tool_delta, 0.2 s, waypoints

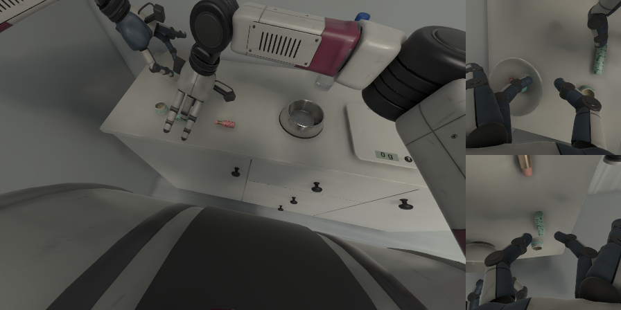R -130 340 333, -44 90 4, -20 -5 -98, 36, tips 0 -28 145, 23 102 129, 0 26 146, -23 101 130. L -189 293 467, 41 90 16, -19 26 -95, 36, tips 0 28 145, 23 -98 133, 0 -26 147, -23 -102 129. Camera 405, 0 89 46, 100 0 0

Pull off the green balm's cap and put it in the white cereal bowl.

R500500500500500500499t500500500i500499500m500500500r500502499 L512547505489505496501t500500500i500495495m500500500r500500500
